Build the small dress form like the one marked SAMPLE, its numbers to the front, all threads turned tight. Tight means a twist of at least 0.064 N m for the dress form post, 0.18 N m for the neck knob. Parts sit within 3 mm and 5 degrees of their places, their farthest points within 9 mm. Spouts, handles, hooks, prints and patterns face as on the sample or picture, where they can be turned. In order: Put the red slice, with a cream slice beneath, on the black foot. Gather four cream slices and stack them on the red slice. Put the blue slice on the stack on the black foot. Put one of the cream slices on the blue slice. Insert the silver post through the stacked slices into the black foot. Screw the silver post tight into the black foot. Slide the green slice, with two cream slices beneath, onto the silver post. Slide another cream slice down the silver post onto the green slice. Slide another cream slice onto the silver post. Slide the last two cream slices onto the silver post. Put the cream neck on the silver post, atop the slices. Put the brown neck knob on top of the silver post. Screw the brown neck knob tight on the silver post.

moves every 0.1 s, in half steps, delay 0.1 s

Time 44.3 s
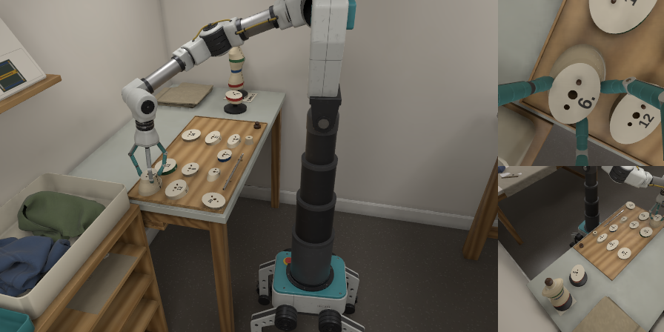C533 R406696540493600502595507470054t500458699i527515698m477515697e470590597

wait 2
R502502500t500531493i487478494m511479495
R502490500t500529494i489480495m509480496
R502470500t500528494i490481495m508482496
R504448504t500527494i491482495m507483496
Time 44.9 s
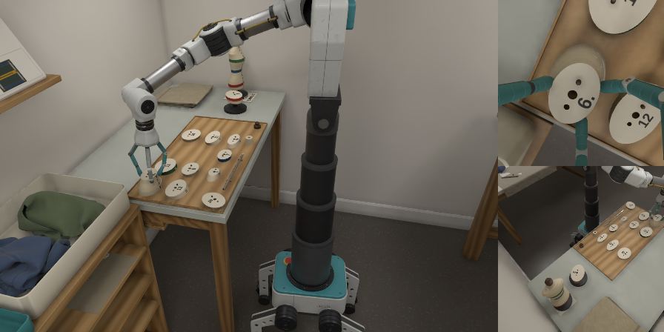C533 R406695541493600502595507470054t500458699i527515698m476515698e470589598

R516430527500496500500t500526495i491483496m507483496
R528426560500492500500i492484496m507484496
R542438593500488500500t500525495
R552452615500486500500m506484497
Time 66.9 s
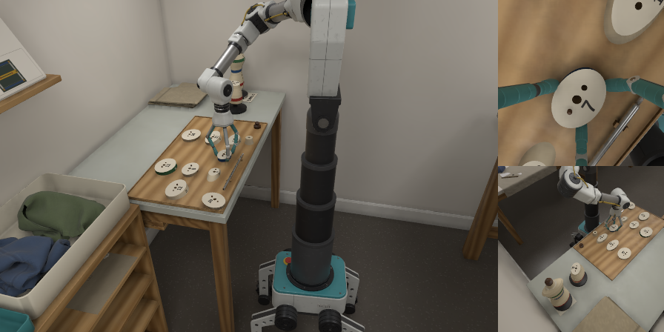C533 R470706592500600500596500473058t500465699i531519699m470519699e510585655

Rm516489496
Ri485489496
Rm515488496
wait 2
R502484498
R502468498500498500500
R503440510i486488496m515488496e518464523
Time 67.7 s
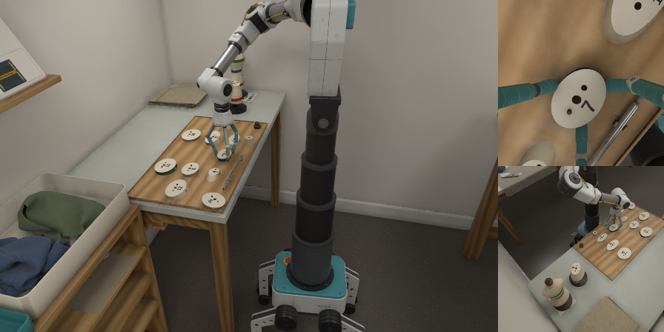C533 R470704592500600500596500473058t500465699i531519699m469519699e510584656

R506420526500494500500e532450534
R510418557500488500500e559442548
R514428587500482500500e582442555
R517440611500480500500e598442556
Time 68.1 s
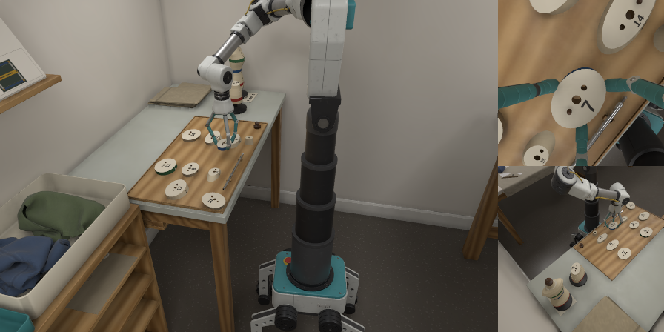C533 R471692600500600500598500479058t500465699i531518699m470519699e517576662

R518446621500478500500i486488496m514487496
R518448625500478500500
R518446625500476500500
R518446625500476500500
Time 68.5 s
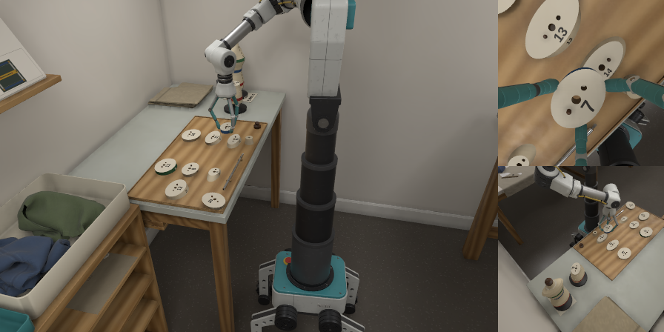C533 R474684621500600500600500491058t500464699i530518699m469518699e534568670

R518446625500476500500
R518448625502476500500i487487497
R518448625502476500500
R518446623502476500500
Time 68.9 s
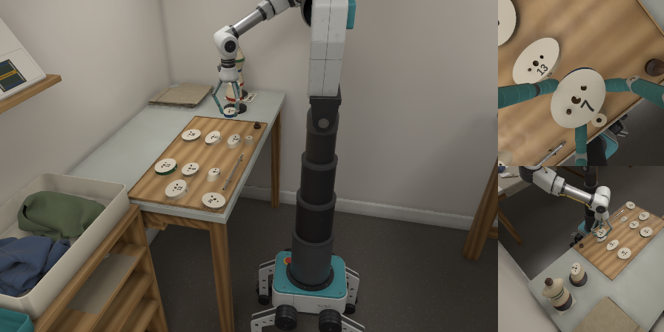C533 R476675642500600500600500505058t500464699i531518699m469518699e550563673

R518446625500476500500
R518446625500476500500
R518448625500476500500
R518450625502476500500
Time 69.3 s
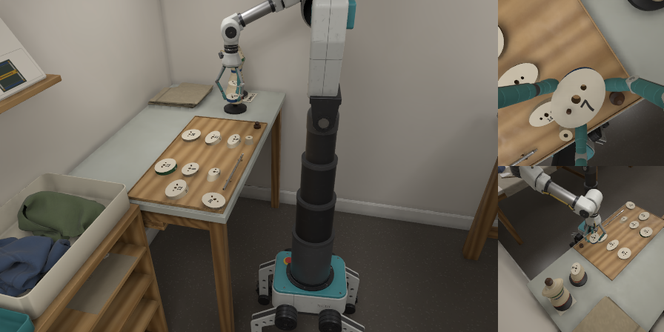C533 R479667662500600500598500518058t500464699i531518699m469518699e561560673

R518454627502476500500
R519464629502476500500m513487496
R518476627500476500500
R518492613502478500500
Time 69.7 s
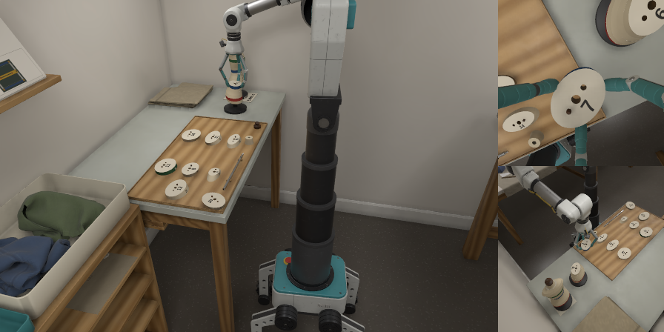C533 R481661684500600500595500531058t500464699i531517699m469517699e565558673

R514502593502482502500
R510502559502488502500
hold
hold
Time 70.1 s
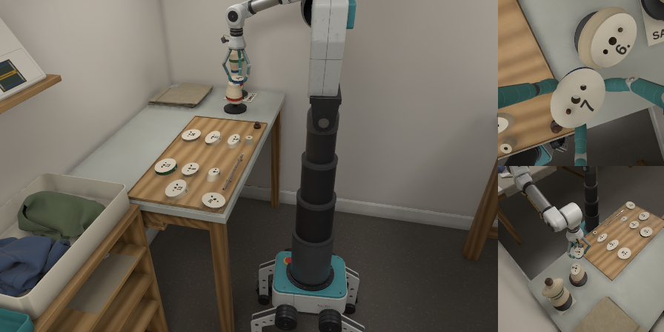C533 R483662696500600500592501539058t500464699i531517699m469517699e565558673

hold
hold
Ri488487497
R497500512
R489506539
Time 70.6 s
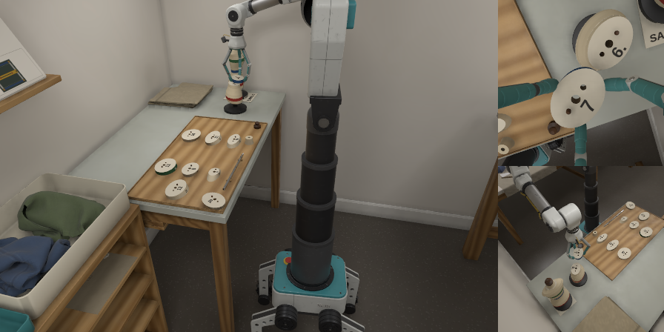C533 R483662697499600500592500539059t500464699i531517699m469517699e565558673

R482512567500498502500
R476518590m512487497
R480520586502498504500e440514502
R484522563
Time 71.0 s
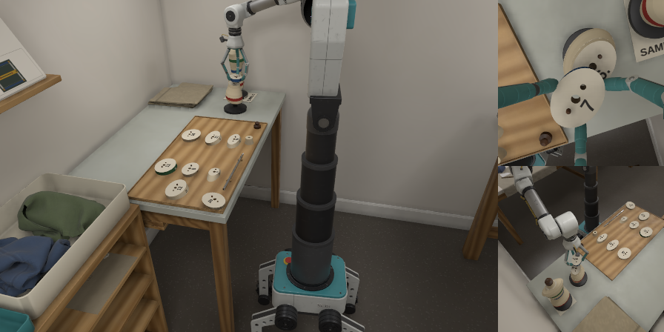C533 R479665710499600500592501540059t500463699i531517699m469517699e557561673

R492520537
R497516514
R500512504
R502508498
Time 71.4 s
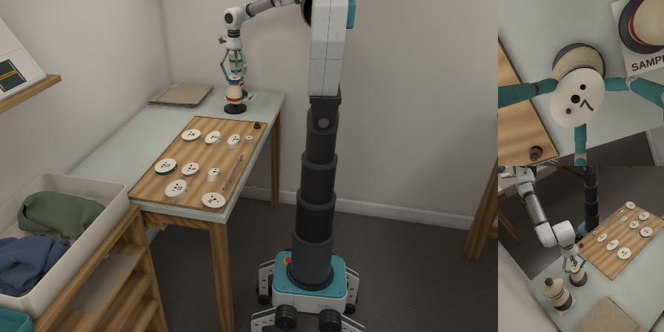C533 R478669715498600501592502540059t500463699i531517699m469517699e553562673

R502508496
R502510496
R502508496
R504504496
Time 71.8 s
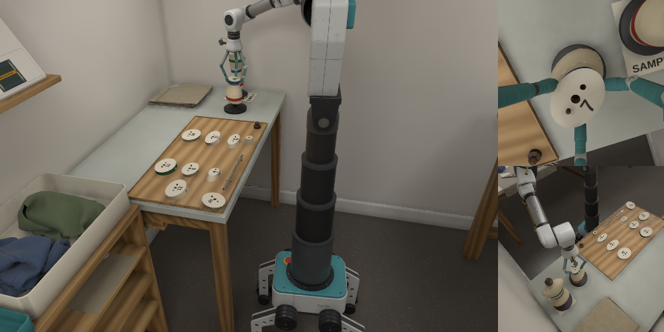C533 R478670715498600501592502540059t500463699i531517699m469517699e552562673

hold
Ri489488497m511487497
hold
R502498496
Rt500512498i491491498m508490498
Rt500504499i497497499m503497499
Rt500499500i501500500m499500500
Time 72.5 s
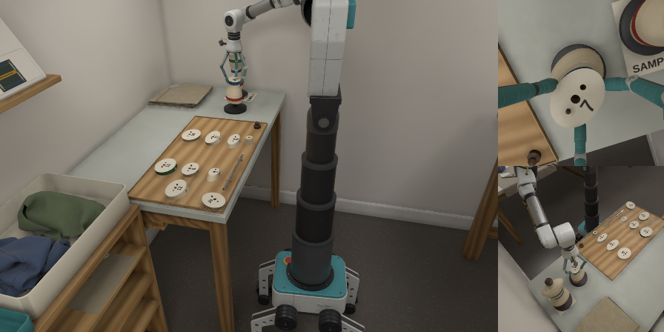C533 R478671715498600501592502540059t500463699i531517699m469517699e552562673

Rt500499500i501501500m499501500
Rt500499500i502501500m498501500
Rt500498500i502501500m498501500
Rt500495500i505503500m495503500
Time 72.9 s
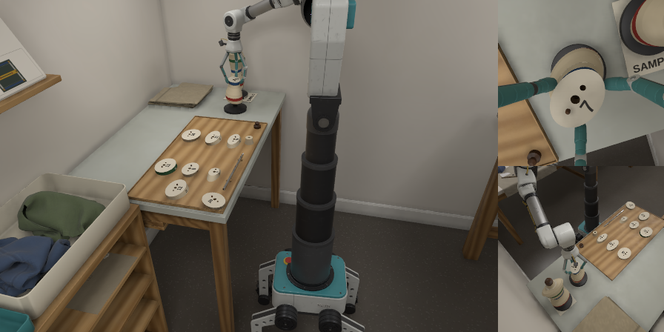C533 R478671715498600501592502540064t500461699i533518699m467518699e552562673

hold
Rt500498500
hold
hold
Ri500501500
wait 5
R504496494
hold
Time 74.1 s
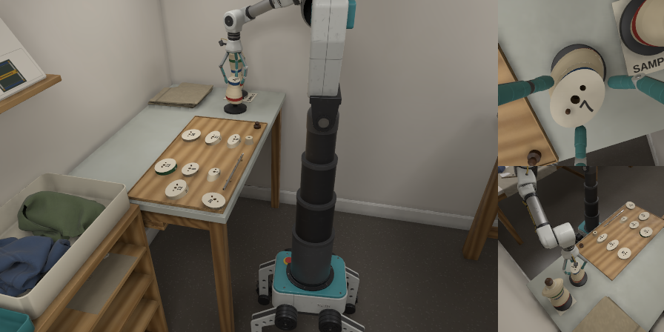C533 R478671715498600501592502540073t500457699i537522699m463521699e552562673

hold
hold
R502480496
R502466496
R502462496
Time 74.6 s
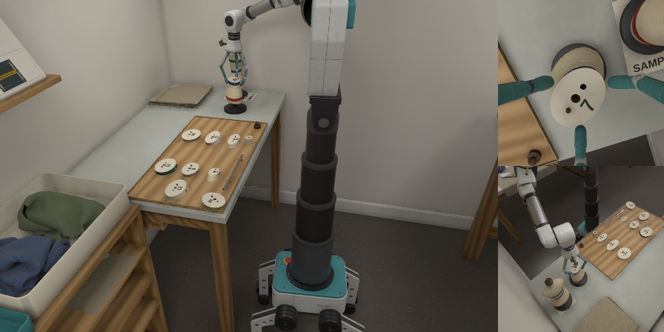C533 R478670715498600501592502540073t500457699i537522699m463521699e553562673

R502470496t500503500i498499500m503499500
R500484498500500498500t500505500i496498500m504498500
R498494496498500494500t500505500m504498500
Rt500505500i496498500m504498500
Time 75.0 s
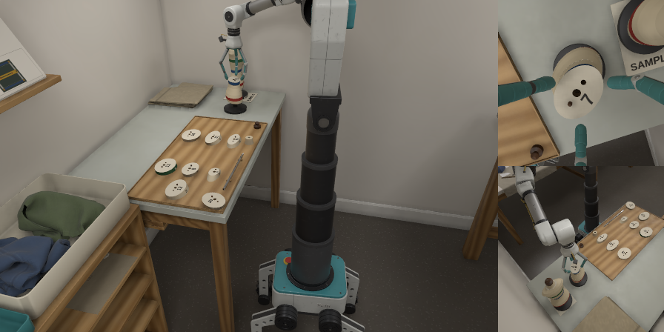C533 R478666715498600501592502540068t500460699i535521699m465520699e554561673

Ri496498500m504498500
Rt500515497i482489496m519489496
Rt500503500i497498500m503498500
Rt500501500i499499500m501499500
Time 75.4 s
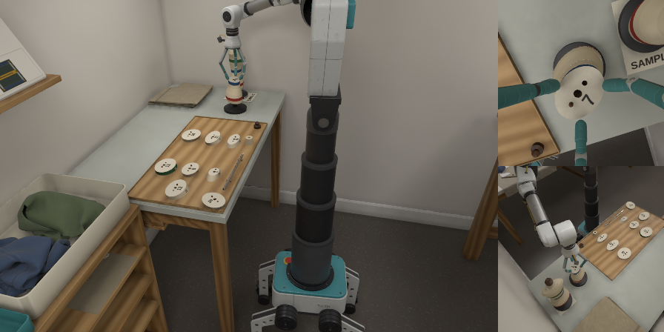C533 R478666714500600500592500540040t500472698i523513697m478513697e552561673

Rt500497501i504502502m495503502
R502506498
R502514498i500500501
R502522498
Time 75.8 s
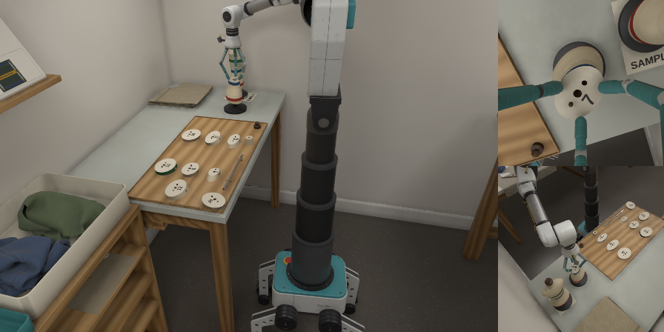C533 R478667715500600500592500540048t500469699i526515699m474515699e551562673

R502522496
R504520496t500500501
Ri499499500m501500500
Rt500505499i493496499m507496499
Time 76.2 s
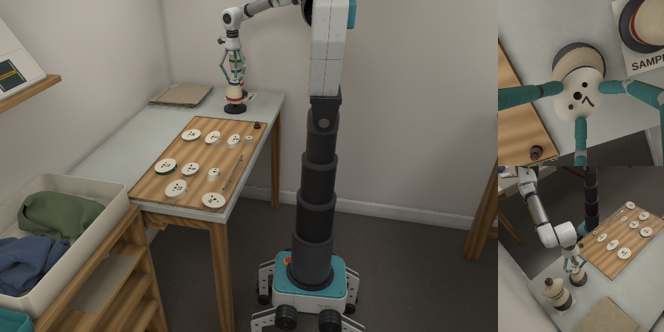C533 R478669715500600500592500540048t500469699i526515699m474515698e550562673

Rt500510497i486492497m513493497
Rt500511497i485492497m514492497
Rt500507498i492495499m507496499
R508504499t500501501i503501502m496502502
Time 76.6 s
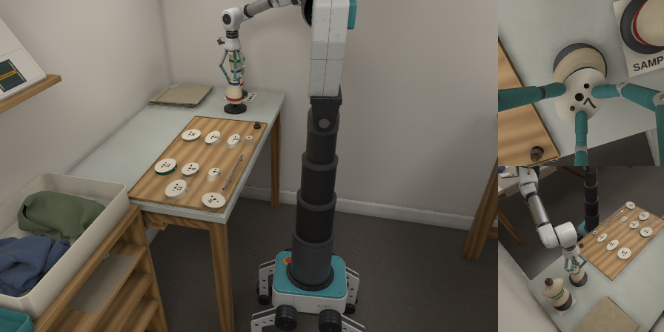C533 R477669714499600500592501540027t500474697i515510696m486508695e550563673

R510492499t500499501i505502502m492504503
R508486499t500499501i506503503m492505503
R506486498t500499501i506504502m493504502
Rt500498500i505503501m495503501
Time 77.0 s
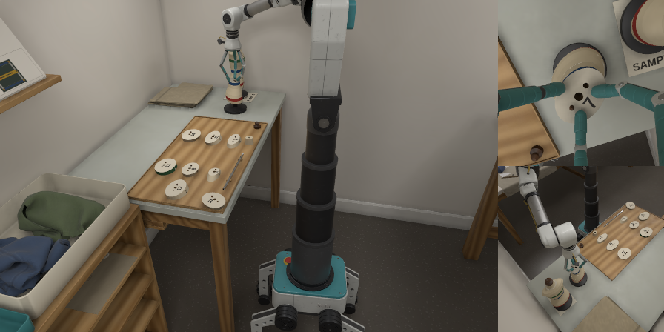C533 R477669715500600500591500540038t500471699i520512698m480512698e551562673

Rt500493501i509505501m491505501
Rt500487501i513507501m487508501
Rt500487501i513507501m487508501
Rt500492500
